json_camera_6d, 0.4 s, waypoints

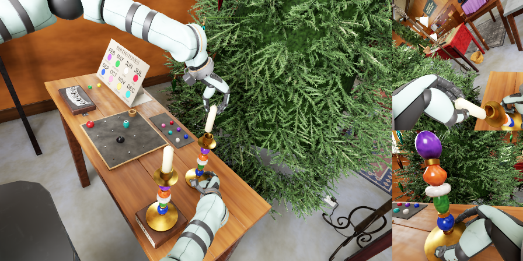R 14 175 807, -58 -1 81, 77 -34 54, 38, tips 21 6 104, 19 75 106, 5 37 56. L 49 -61 639, -15 75 64, -97 0 -23, 14, tips 12 -25 104, 20 -52 105, 5 -51 105. Base. Camera 662, 15 -75 -64
{"right": {"position": [0.014, 0.175, 0.807], "rotation": [-0.267, -0.942, -0.205, 0.768, -0.336, 0.545], "gripper": 0.038, "thumb": [0.021, 0.006, 0.104], "index": [0.019, 0.075, 0.106], "middle": [0.005, 0.037, 0.056]}, "left": {"position": [0.049, -0.061, 0.639], "rotation": [0.170, 0.656, -0.735, -0.974, -0.001, -0.226], "gripper": 0.014, "thumb": [0.012, -0.025, 0.104], "index": [0.020, -0.052, 0.105], "middle": [0.005, -0.051, 0.105]}, "base": [0.000, 0.000, 0.000]}

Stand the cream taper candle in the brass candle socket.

{"right": {"position": [0.011, 0.185, 0.814], "rotation": [-0.264, -0.947, -0.183, 0.763, -0.321, 0.560], "gripper": 0.023, "thumb": [0.013, 0.011, 0.104], "index": [0.013, 0.068, 0.106], "middle": [0.005, 0.037, 0.056]}, "left": {"position": [0.050, -0.061, 0.642], "rotation": [0.170, 0.655, -0.736, -0.974, -0.002, -0.227], "gripper": 0.000, "thumb": [0.013, -0.036, 0.101], "index": [0.019, -0.047, 0.104], "middle": [0.005, -0.047, 0.103]}, "base": [0.000, 0.000, 0.000]}
